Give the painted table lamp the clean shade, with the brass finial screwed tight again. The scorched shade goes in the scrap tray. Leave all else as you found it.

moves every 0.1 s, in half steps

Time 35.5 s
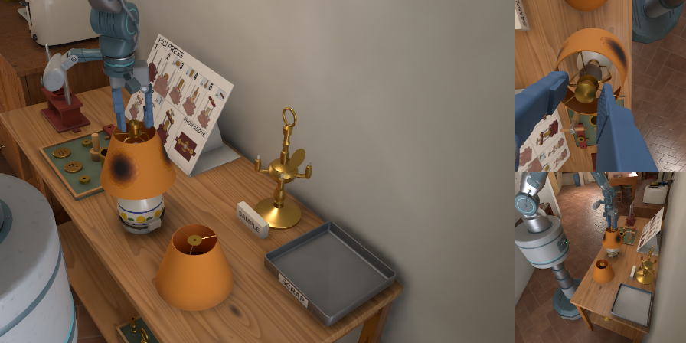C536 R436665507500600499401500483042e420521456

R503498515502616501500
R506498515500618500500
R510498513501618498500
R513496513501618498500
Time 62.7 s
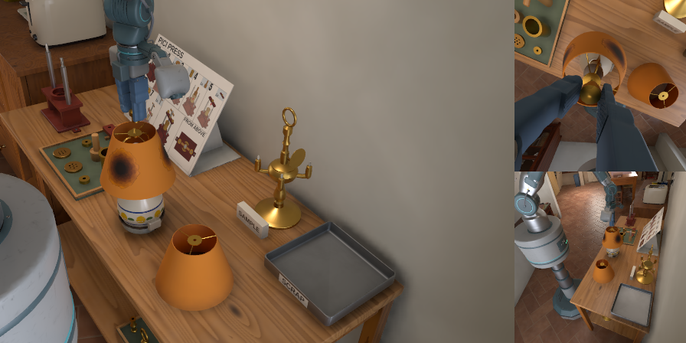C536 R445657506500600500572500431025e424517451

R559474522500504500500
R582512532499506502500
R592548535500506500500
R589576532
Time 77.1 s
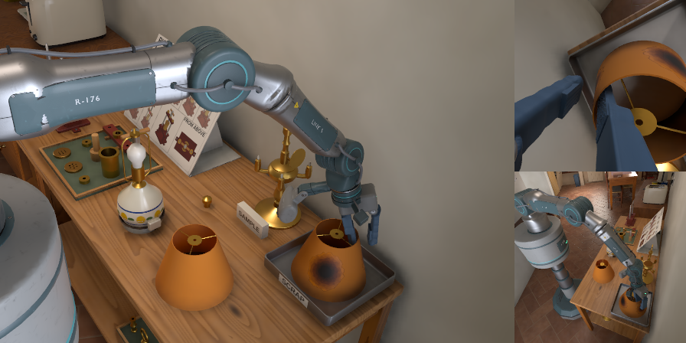C536 R573712468532595498405532505030e489589434

R498496499
hold
R496494499
R493494499
R490486500
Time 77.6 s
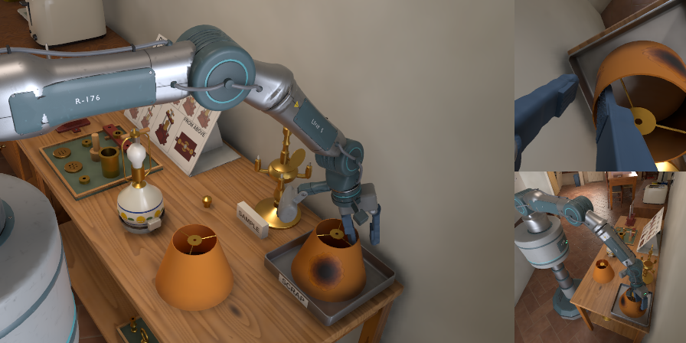C536 R573712468532595498405532505030e489588434

R484474500
R482454501
R476440501
R467430500499502502500
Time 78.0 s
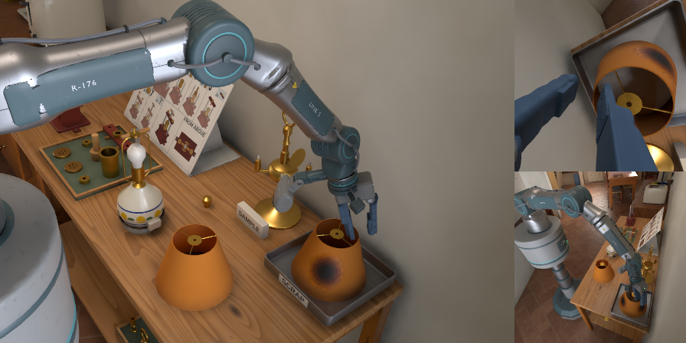C536 R570702468532595499405532505030e487578434

R451430497499504502500
R431440494500508500500
R406458490500512500500
R387474485499516502500
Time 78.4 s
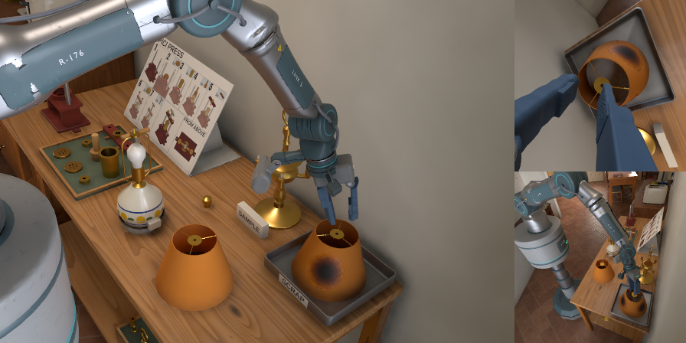C536 R555692467532595497406532511030e482560435

R380486481499516502500
R377494482499516502500
R375500480499518502500
R375504480499518502500
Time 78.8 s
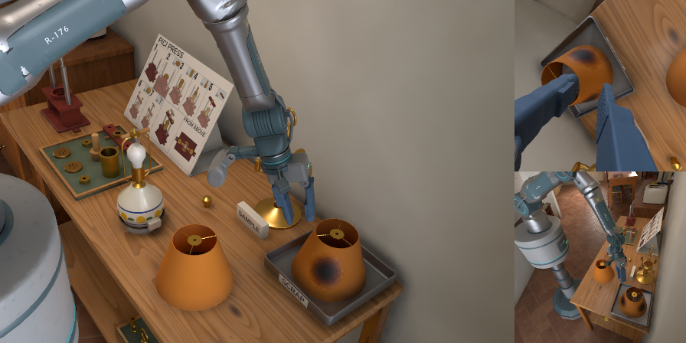C536 R530691463531595493408531522030e474547439

R375506480500518500500
R375510480500516500500
R375512480500516500500
R379518479500516500500
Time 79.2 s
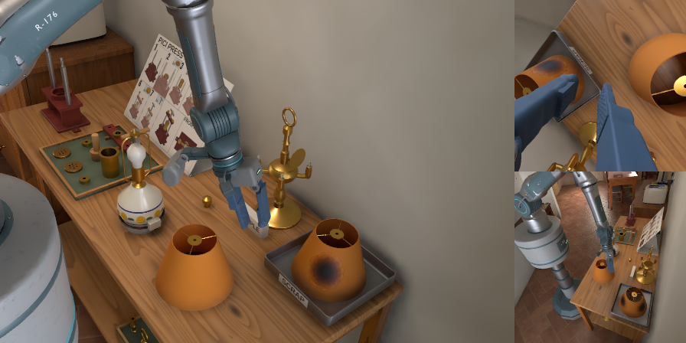C536 R505693459530595489411532533030e465541444

R385524478500516500500
R406526480500514503500
R436524485500512503500
R463516489
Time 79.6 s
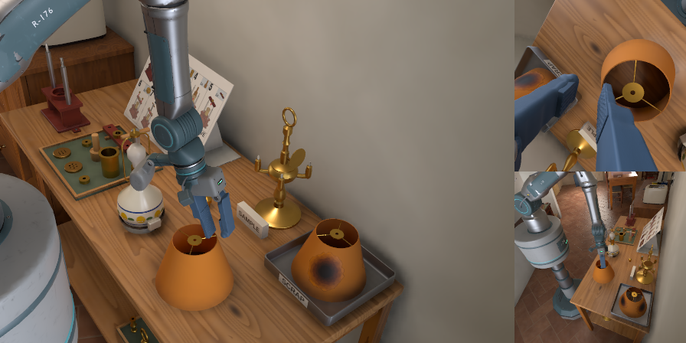C536 R488698456528595486414531540030e459542451

hold
R495500496
hold
hold
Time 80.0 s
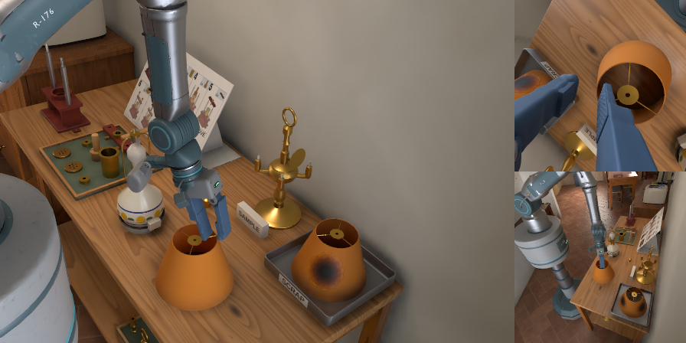C536 R488699455528595486414531541030e459543452

R497500498
R494502498
R495512496501500498500
R499524494
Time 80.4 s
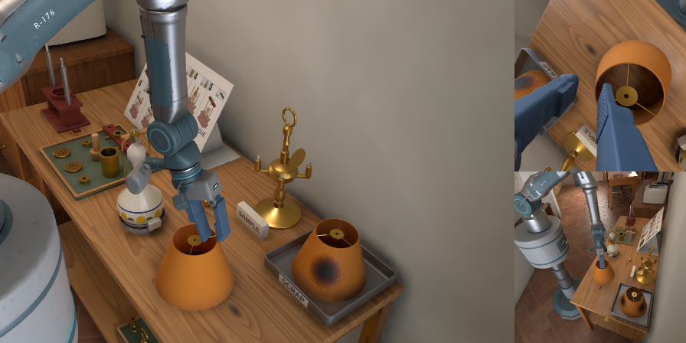C536 R487701455528595487414531541030e459544452

R507540491
R512546491
R512544491
R511534493
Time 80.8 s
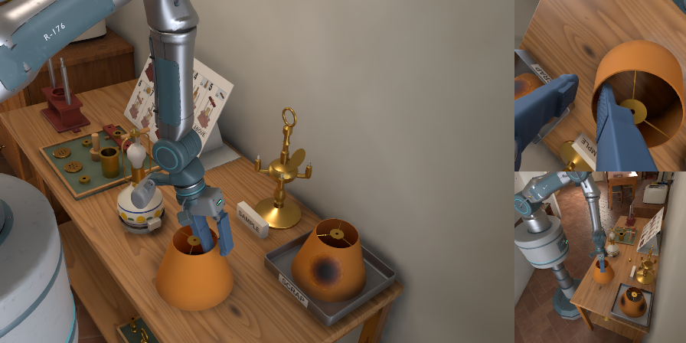C536 R490710454528595487414531541030e464553454

R508520493
R504510495
R501502498
hold
